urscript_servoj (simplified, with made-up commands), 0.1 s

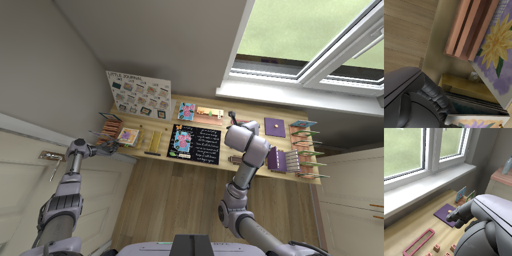R joints 4 -11 138 138 102 -118, 455 -232 1152, 42 8 -90, 18 -98 0, 96, tips 15 -12 123, 26 105 124, 5 106 125, -16 106 122, -40 102 103. L joints 9 40 53 83 -68 100, 446 503 891, 67 -69 -26, 27 -9 96, 7, tips 15 -36 124, 21 -58 126, 5 -57 126, -11 -40 63, -27 -38 56. Torso joints 715. Base. Camera 216 0 1722, 37 0 -93, 1 -100 0
right: servoj([0.0615, -0.1841, 2.4006, 2.4064, 1.7734, -2.0590])
right: rq_move(0)
right: set_thumb([0.015, -0.012, 0.123])
right: set_index([0.026, 0.105, 0.124])
right: set_middle([0.005, 0.106, 0.125])
right: set_ring([-0.016, 0.106, 0.122])
right: set_little([-0.040, 0.102, 0.103])
left: servoj([0.1607, 0.7028, 0.9328, 1.4549, -1.1797, 1.7395])
left: rq_move(237)
left: set_thumb([0.015, -0.036, 0.124])
left: set_index([0.021, -0.058, 0.126])
left: set_middle([0.005, -0.057, 0.126])
left: set_ring([-0.011, -0.040, 0.063])
left: set_little([-0.027, -0.038, 0.056])
set_torso([0.715])
set_base([0.000, 0.000, 0.0000])

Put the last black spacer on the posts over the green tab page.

left: servoj([0.1273, 0.7142, 0.9511, 1.4790, -1.1683, 1.7335])
left: rq_move(236)
left: set_ring([-0.012, -0.040, 0.065])
left: set_little([-0.027, -0.037, 0.059])
set_base([0.000, 0.000, -0.0001])
